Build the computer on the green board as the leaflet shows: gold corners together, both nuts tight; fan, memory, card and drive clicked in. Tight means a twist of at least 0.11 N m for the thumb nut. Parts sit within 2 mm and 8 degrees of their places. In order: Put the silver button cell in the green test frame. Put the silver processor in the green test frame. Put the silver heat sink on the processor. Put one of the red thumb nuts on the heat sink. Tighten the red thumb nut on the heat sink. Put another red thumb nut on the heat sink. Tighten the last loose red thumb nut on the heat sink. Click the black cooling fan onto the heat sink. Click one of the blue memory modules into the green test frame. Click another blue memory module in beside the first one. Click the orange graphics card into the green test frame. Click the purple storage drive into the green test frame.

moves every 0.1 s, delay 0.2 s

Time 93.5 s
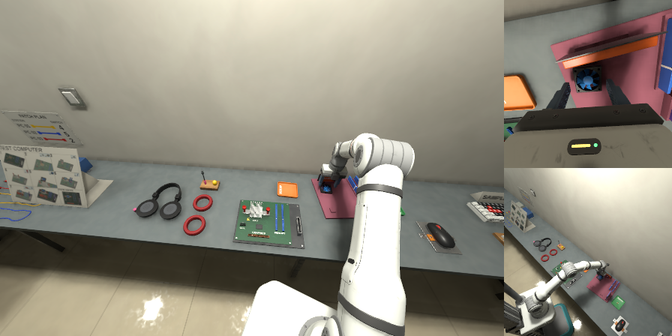C542 R601671401500600499599500485069e575563327 E524543

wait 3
R500503500
R501507500501500500500
R501513500
R501516500
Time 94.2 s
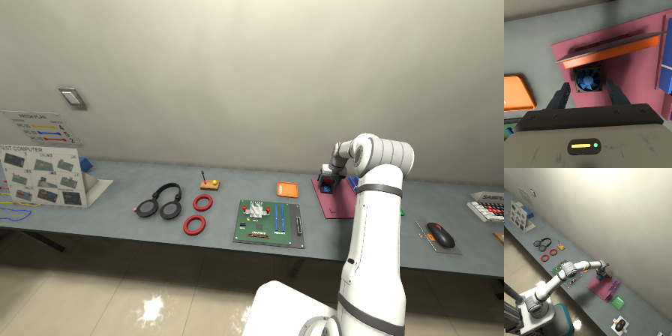C542 R601672401500600499599500485069e575563327 E524543

R500514501
R500510500
R500505500
hold
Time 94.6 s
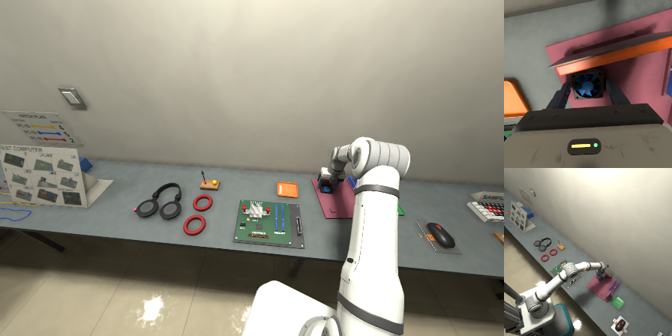C542 R601678401500600499599500485069e576566329 E524543

hold
R500499499500500499460
R500499499500500499460
R499499500500500500460
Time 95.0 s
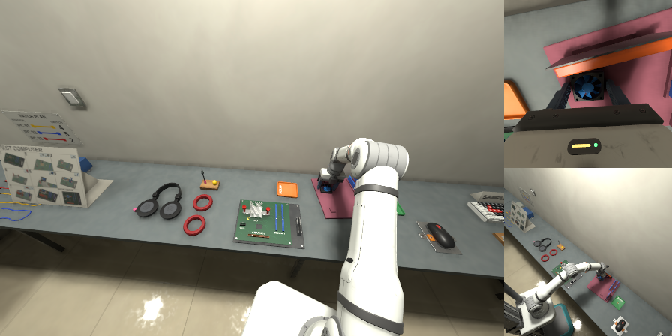C542 R601678401500600499599500485069e576566329 E524543

R500500500500500500460
R500500500500500500490
R500500500500500500490
R500500500500500500490
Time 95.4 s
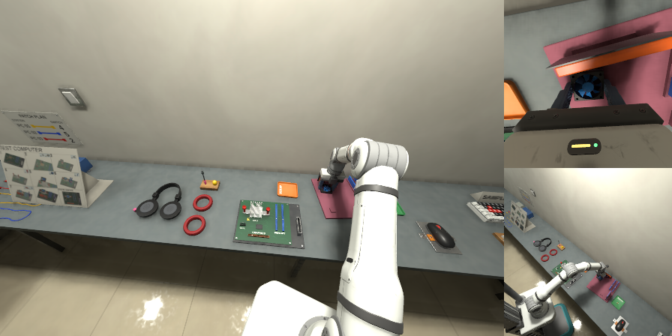C542 R601678401500600499599499485058e576566329 E524543

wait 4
R499493500
R496485499
R485474494
R472469488
R457470482
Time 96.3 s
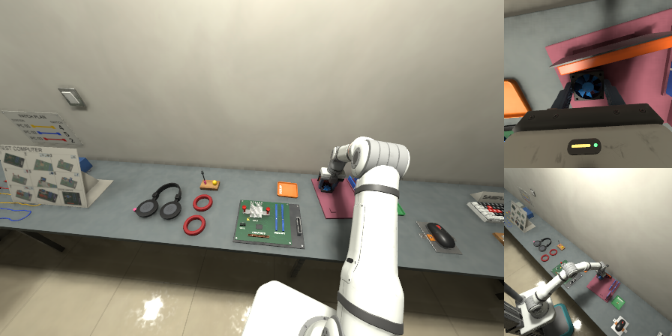C542 R601676401500600499599499485058e575564328 E524543

R445478478500499501500
R438487476
R436492475
R436494474499499500500
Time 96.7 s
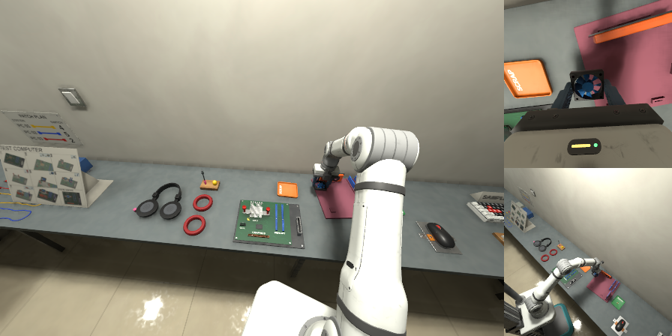C542 R585665394501600500599499485058e566551322 E524543

R436495474
R436495474
R437496474500499501500
R436495474
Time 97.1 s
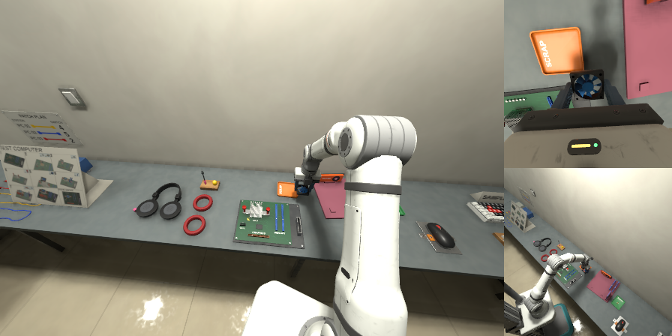C542 R556662383501600500599499486058e549540313 E524543

R436495474500499501500
R436495475500499500500
R437496475499499500500
R442497477499499501500
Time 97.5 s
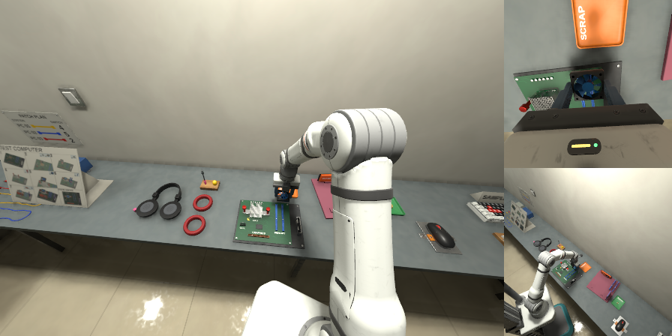C542 R533660374501600500599499487058e540536308 E524543

R450500480
R465504486500499501500
R480507492
R492506497
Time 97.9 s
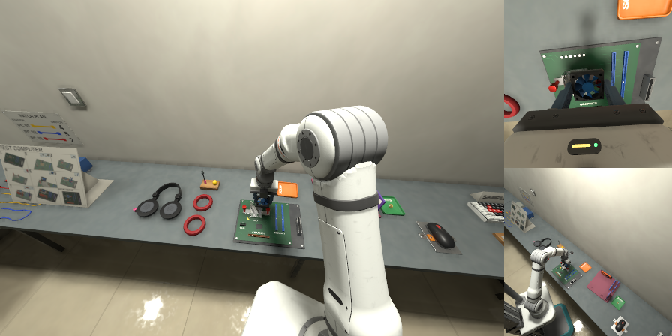C542 R510659365501600499599499489058e529534303 E524543

hold
hold
hold
hold
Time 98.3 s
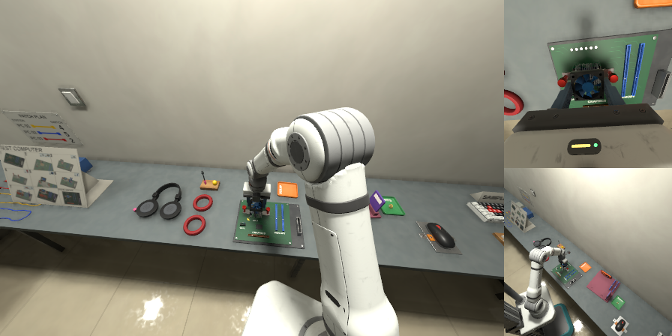C542 R505661363500600500599500489058e526535303 E524543

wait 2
R500502500
R500505500499500499500
R500507500
R499507500
R500507499
